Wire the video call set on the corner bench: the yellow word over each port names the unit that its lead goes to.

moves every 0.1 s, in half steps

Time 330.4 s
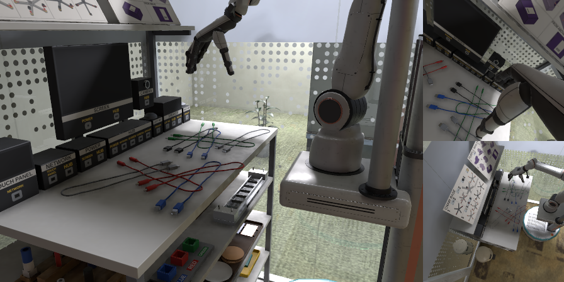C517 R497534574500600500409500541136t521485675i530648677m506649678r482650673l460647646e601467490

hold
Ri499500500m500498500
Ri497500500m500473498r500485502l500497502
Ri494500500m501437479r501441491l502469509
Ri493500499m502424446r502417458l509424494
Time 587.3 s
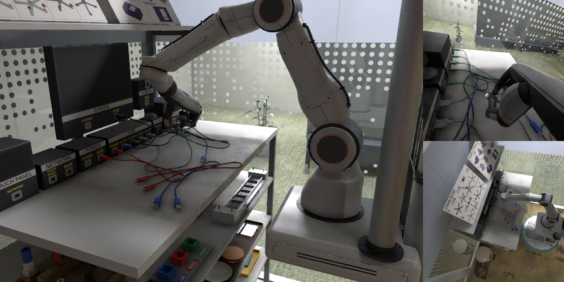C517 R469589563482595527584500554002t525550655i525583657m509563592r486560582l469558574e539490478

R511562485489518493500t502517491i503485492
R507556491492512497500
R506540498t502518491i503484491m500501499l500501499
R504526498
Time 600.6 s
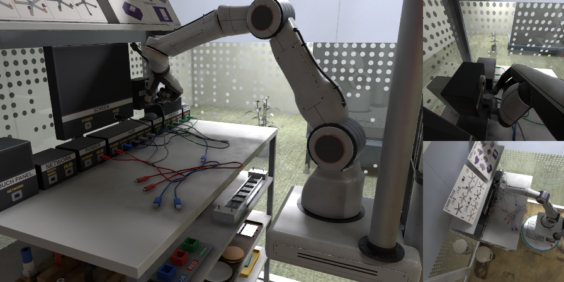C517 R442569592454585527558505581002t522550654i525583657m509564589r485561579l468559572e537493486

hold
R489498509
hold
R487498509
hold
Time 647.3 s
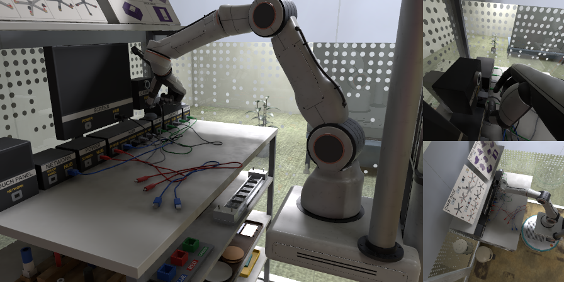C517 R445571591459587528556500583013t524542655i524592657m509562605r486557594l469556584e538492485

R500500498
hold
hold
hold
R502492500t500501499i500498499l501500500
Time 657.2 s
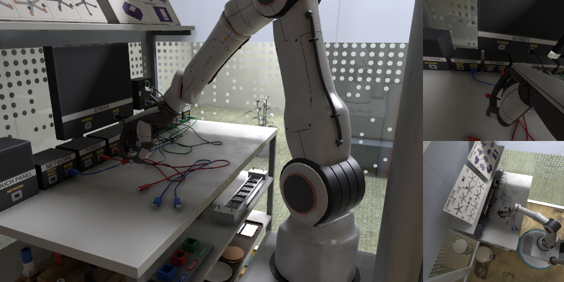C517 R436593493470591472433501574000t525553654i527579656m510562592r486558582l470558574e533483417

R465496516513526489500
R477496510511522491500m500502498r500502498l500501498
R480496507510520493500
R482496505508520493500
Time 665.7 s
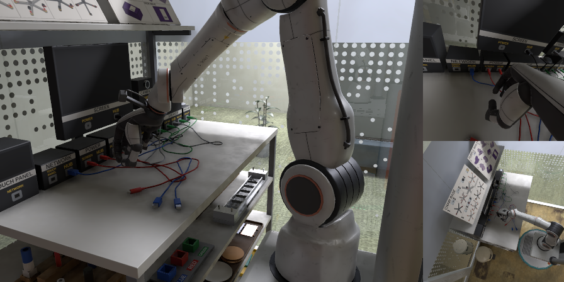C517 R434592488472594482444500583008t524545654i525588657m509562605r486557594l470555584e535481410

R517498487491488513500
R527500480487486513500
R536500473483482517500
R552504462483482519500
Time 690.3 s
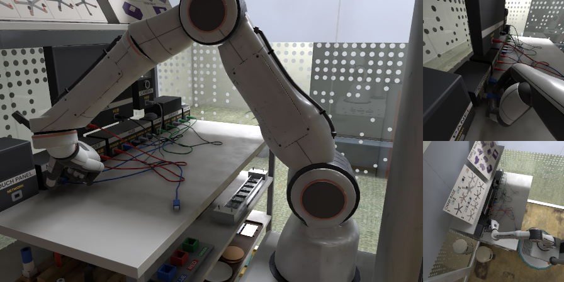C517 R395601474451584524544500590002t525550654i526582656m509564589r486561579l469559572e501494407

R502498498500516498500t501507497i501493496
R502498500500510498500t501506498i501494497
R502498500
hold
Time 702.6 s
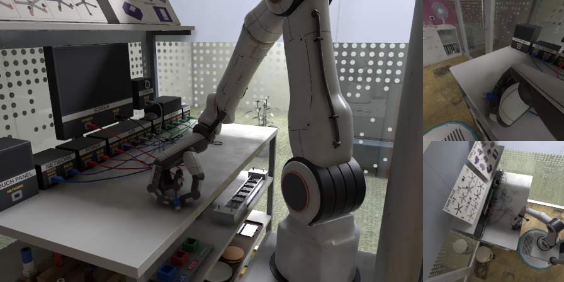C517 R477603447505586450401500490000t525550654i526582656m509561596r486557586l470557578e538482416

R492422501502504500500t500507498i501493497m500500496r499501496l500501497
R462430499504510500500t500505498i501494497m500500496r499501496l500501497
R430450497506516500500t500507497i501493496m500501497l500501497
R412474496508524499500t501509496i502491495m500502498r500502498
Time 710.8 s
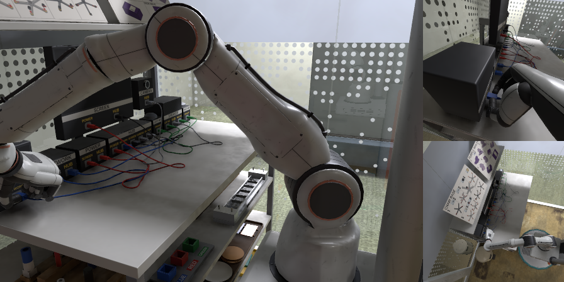C517 R380601451459588525548497588001t524550654i526582656m509564589r486561580l469559572e487503398

Rt500498500i500502500
R506494500t500498500i500502500
R512478497t500498500i499502500
R527464490t500492501i499508500m500499505r500499502l501498503
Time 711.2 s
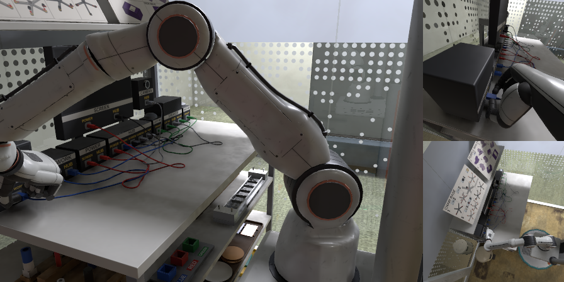C517 R380600450459588525548497588005t524548655i526584657m509564589r486561580l469559572e489502398

R551458480t499487502i498512500m500499508r500495505l501496504
R570454471t500490501i499511500m500499508r500497508l501498508
R580446466t500495499m499500509r500499505l500499505
R584440464m499500508r500500503l500500503
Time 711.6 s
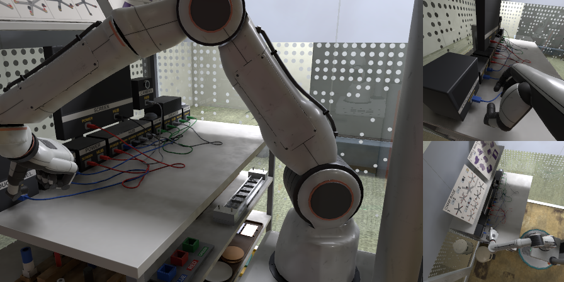C517 R392591445458587525548497588022t524536656i524597657m509562597r486557587l469556579e502492396

R582438466m500500506r500500503l500500502
R580438466l501500502
R582436466r500500503l501500502
R580438468m500500501r500500503l501500503
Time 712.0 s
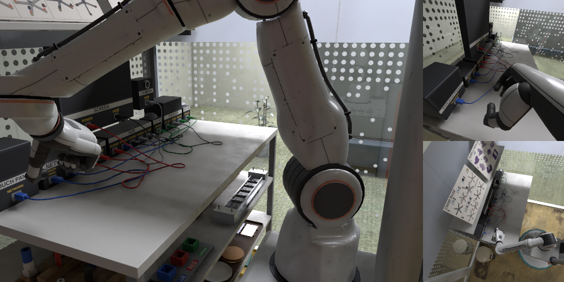C517 R411576437458587525547498588023t524535655i524598657m509562605r486557590l470556582e521483394

R576440471r500500503
R564450473
R549462479r500500501
R533476486
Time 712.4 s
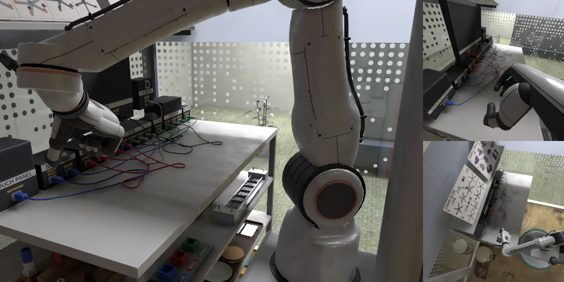C517 R425565431458587525547498588023t524535655i524598657m509562605r486557593l470556584e537480394

R516488495
hold
hold
hold
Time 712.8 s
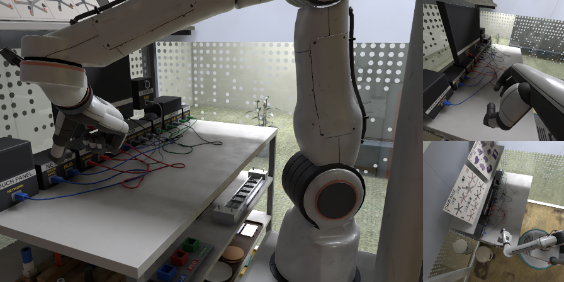C517 R426564430459588525548497588023t524535655i524598657m509562605r486557593l470556584e539480394

hold
hold
hold
hold
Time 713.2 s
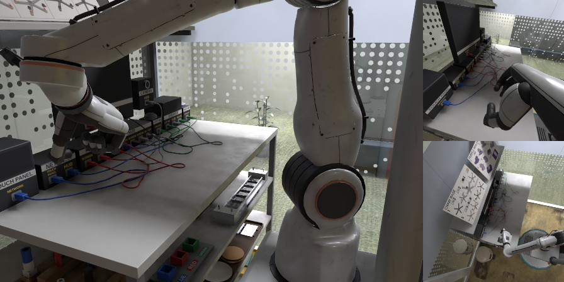C517 R426564430459588525548497588023t524535655i524598657m509562605r486557593l470556584e538480394

hold
hold
hold
hold
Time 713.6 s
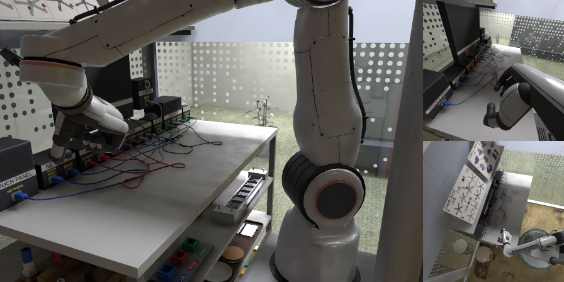C517 R426564430459588525548497588023t524535655i524598657m509562605r486557593l470556584e538480394

done
